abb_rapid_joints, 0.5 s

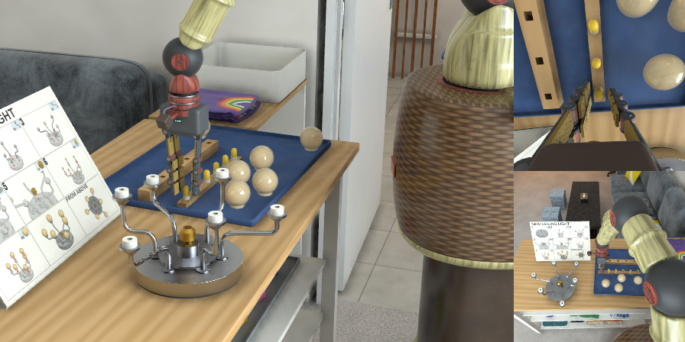R joints 2 38 37 75 0 29 110, 639 -15 911, 0 0 -100, -93 37 0, 30. Torso joints 411. Base. Camera 436 1673 1602, 3 -93 -36, -100 -3 0
MoveAbsJ [1.6,38.3,37.2,75.5,0.4,28.7,109.6], vmax, fine, tool0;
g_MoveTo 30.1;
Set_torso [411.1];
Set_base [0.0,0.0,0.0];

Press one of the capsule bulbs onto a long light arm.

MoveAbsJ [1.5,38.5,37.2,75.4,0.3,28.8,109.7], vmax, fine, tool0;
g_MoveTo 0.1;
Set_base [0.1,0.0,0.0];
